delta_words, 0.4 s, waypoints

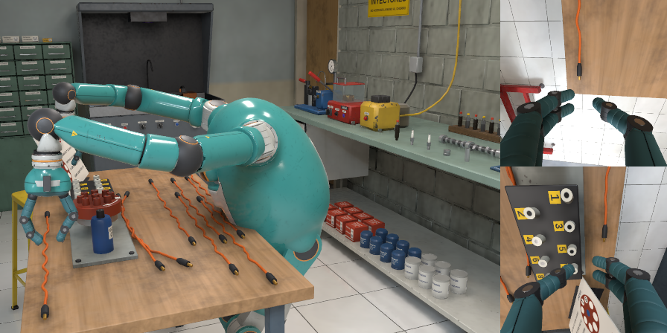R -625 411 1725, -10 99 10, -93 -5 -37, 26, tips 0 -22 146, 12 21 147, -12 21 147. L -432 411 1044, -3 99 -13, 95 7 31, 26, tips 0 22 145, 12 -21 147, -12 -21 147. Base. Camera 595, 0 25 97, 100 1 0

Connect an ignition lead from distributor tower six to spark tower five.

R left 43 down 9 near 18 tipaway 0 open 1t500500500i500500500m500500500 L left 9 down 41 near 4 open 1t500500500i500500500m500500500 B500500500
